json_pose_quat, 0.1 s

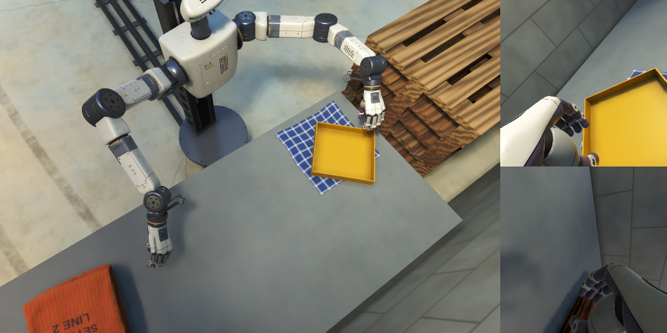R 561 -658 919, -10 -66 -74, 99 -10 -4, 32, tips 15 24 123, 21 70 125, 4 73 125, -12 75 122, -28 77 110. L 717 280 953, 12 -7 -99, -83 55 -14, 40, tips 15 -20 125, 21 -74 126, 4 -74 125, -12 -75 122, -28 -77 109. Base. Camera 881 -526 2006, -28 29 -91, 68 73 2
{"right": {"position": [0.561, -0.658, 0.919], "rotation": [0.227, 0.688, 0.630, -0.280], "gripper": 0.032, "thumb": [0.015, 0.024, 0.123], "index": [0.021, 0.070, 0.125], "middle": [0.004, 0.073, 0.125], "ring": [-0.012, 0.075, 0.122], "little": [-0.028, 0.077, 0.110]}, "left": {"position": [0.717, 0.280, 0.953], "rotation": [0.035, -0.472, 0.879, -0.061], "gripper": 0.040, "thumb": [0.015, -0.020, 0.125], "index": [0.021, -0.074, 0.126], "middle": [0.004, -0.074, 0.125], "ring": [-0.012, -0.075, 0.122], "little": [-0.028, -0.077, 0.109]}, "base": [0.000, 0.000, 0.000]}

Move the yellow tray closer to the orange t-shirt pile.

{"right": {"position": [0.557, -0.619, 0.946], "rotation": [0.203, 0.699, 0.647, -0.225], "gripper": 0.040, "thumb": [0.015, 0.019, 0.124], "index": [0.021, 0.074, 0.125], "middle": [0.004, 0.075, 0.125], "ring": [-0.013, 0.075, 0.122], "little": [-0.027, 0.078, 0.109]}, "left": {"position": [0.714, 0.301, 0.935], "rotation": [0.021, -0.416, 0.908, -0.038], "index": [0.021, -0.075, 0.126], "middle": [0.004, -0.074, 0.126]}}
